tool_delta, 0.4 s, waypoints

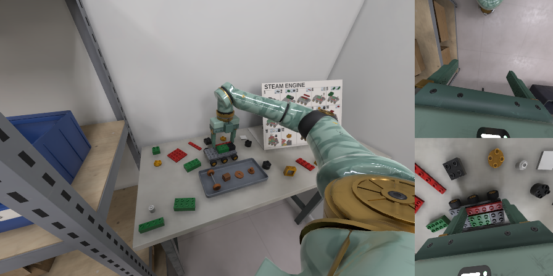R 69 375 485, 1 100 -1, 94 -1 35, 79. L -401 277 -334, 1 100 0, 20 0 -98, 110. Base. Head -42 36. Camera 429, 0 59 81, 100 0 0

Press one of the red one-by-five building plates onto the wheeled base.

R500500507500500500490 L500500500 E500500
